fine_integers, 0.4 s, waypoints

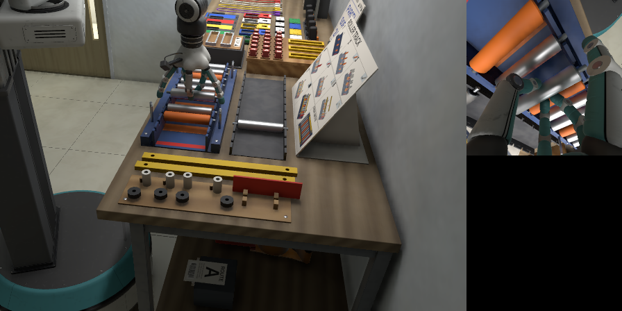R 445 -137 874, 3 6 -100, 37 93 7, 23, tips 0 -21 147, 89 -29 145, 10 16 145, -10 16 145, -89 -29 145. Base. Camera 221 -1242 1425, 26 78 -56, 96 -27 6
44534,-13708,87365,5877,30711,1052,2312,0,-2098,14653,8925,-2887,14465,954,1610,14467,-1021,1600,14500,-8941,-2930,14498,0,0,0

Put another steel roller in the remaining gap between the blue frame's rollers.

44491,-13697,85144,5728,30675,991,802,0,159,13296,8936,-2880,14457,1155,9,13867,-1121,-101,13802,-8998,-2883,14475,10,18,0
